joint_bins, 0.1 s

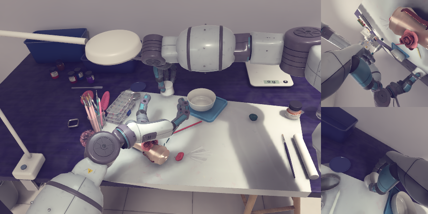R joints 119 36 -87 78 48 -95 100, 933 -290 49, 0 0 -100, 50 -86 0, 42, tips 22 27 153, 30 89 154, 5 89 154. L joints 91 40 -63 111 -55 28 21, 717 -118 176, 64 -76 8, 74 64 20, 83, tips 21 -6 153, 30 -109 154, 6 -110 154. Torso joints 280. Camera 217 230 687, 63 -42 -65, -62 -78 -9

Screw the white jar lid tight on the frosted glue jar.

128 128 128 128 128 128 128 58 128 128 128 128 128 128 128 128 128 128 128 128 128 128 128 128 178 128 128 128 128 128 128 128 128 128 128
